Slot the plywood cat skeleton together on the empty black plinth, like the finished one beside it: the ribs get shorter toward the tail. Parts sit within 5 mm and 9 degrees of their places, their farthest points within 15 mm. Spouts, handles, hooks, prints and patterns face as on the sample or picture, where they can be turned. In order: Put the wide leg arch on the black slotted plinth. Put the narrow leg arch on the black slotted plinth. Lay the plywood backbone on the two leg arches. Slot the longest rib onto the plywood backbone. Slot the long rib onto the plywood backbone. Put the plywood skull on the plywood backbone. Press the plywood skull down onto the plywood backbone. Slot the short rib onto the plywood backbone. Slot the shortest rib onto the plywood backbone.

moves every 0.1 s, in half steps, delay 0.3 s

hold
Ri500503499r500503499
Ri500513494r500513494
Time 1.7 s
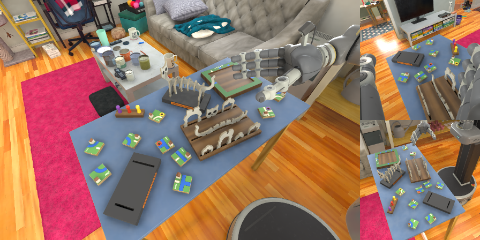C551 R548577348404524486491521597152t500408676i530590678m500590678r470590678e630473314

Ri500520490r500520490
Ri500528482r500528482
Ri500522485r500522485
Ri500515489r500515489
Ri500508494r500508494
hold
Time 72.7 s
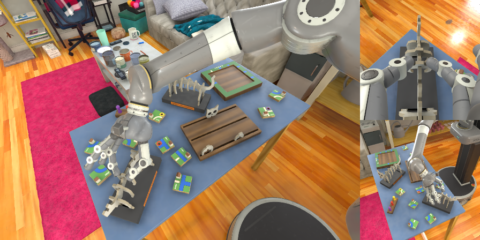C551 R455621301474565428405496531024t500475676i530600674m500523678r470599674e561533333

R527448521499532502500t500498500r500507494
R534470529499534502500i500503497
R537482534497536500500i500505496
R541492536497536500500i500505496
R544500538497536500500i500505496
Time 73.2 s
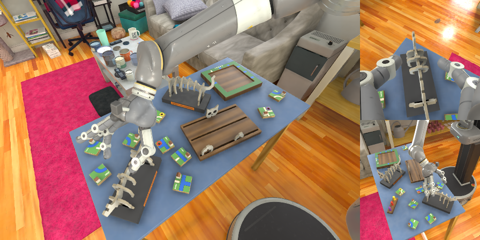C551 R458604304460564434413496549065t500455676i530620661m500543678r470622659e573515336

R546504539497536500500
R548508543500536500500
R548510543499536502500
R549512545499536502500i500502498
R550514547499536502500i500502498
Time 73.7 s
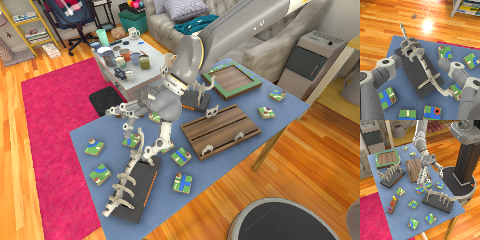C551 R469602315440563451435497576065t500455676i530624657m500543678r470624657e593503340

R550516547499536502500
R551518548499536502500
R553520550500536500500
R551520548500536500500
R551520548499536502500i500503497
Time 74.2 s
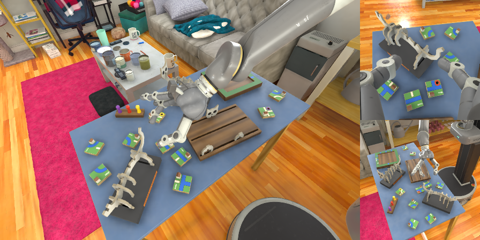C551 R484606329424562478470497595065t500455676i530623659m500543678r470624657e618505347

R550520550500538503500
R550522550500538503500
R550522547499536502500
R549524549500536500500
R549524549502538501500
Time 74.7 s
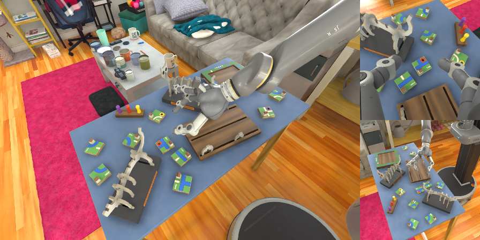C551 R499611344421561506505497600065t500455676i530623659m500543678r470624657e639520354

R548524546500538503500
R547522545502536501500
R544522546502536501500e521550505
R542524544502538501500e513554506
R543524543502538501500e505546506
